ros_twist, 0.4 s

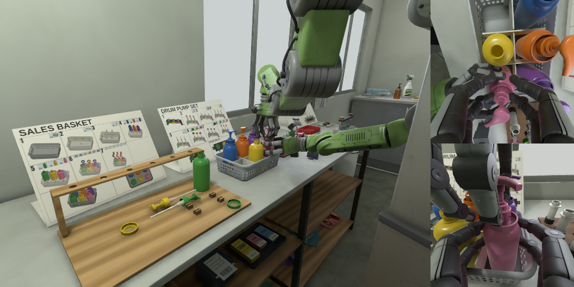R 526 -45 938, 88 40 -24, 41 -91 0, 46, tips 19 -31 145, 18 30 145, -18 34 146, -18 -36 146. L 524 -25 987, 0 0 -100, 98 21 0, 22, tips 18 19 147, 18 -19 146, -18 -20 147, -18 19 147. Base. Camera -284 589 1276, 86 -40 -31, -42 -91 0

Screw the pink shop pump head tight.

right_twist: {linear: {x: 0.000, y: 0.000, z: 0.000}, angular: {x: 0.00, y: 0.00, z: 0.00}}
right_gripper: {position: 0.031}
right_thumb: {thumb_x: 0.000, thumb_y: 0.000, thumb_z: 0.000}
right_index: {index_x: 0.000, index_y: 0.000, index_z: 0.000}
right_middle: {middle_x: 0.000, middle_y: 0.000, middle_z: 0.000}
right_ring: {ring_x: 0.000, ring_y: 0.000, ring_z: 0.000}
left_twist: {linear: {x: 0.031, y: -0.008, z: -0.001}, angular: {x: 0.00, y: -0.01, z: -1.87}}
left_gripper: {position: 0.023}
left_thumb: {thumb_x: 0.000, thumb_y: 0.000, thumb_z: 0.000}
left_index: {index_x: 0.000, index_y: 0.000, index_z: 0.000}
left_middle: {middle_x: 0.000, middle_y: 0.000, middle_z: -0.003}
left_ring: {ring_x: 0.000, ring_y: 0.000, ring_z: 0.000}
cmd_vel: {linear: {x: 0.000, y: 0.000}, angular: {z: 0.000}}
